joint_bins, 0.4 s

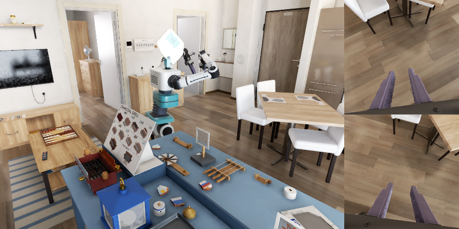R joints 110 36 -71 108 -87 97 54, 469 -103 382, 43 15 -89, 33 -94 0, 44. L joints 115 46 -77 111 -86 97 58, 470 174 382, 45 -7 -89, -15 -99 0, 34. Torso joints 390. Base. Camera -796 -1865 780, 41 84 -34, 90 -44 -1

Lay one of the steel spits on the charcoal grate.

128 129 128 129 128 128 128 87 128 128 128 128 128 128 129 67 128 214 119 85
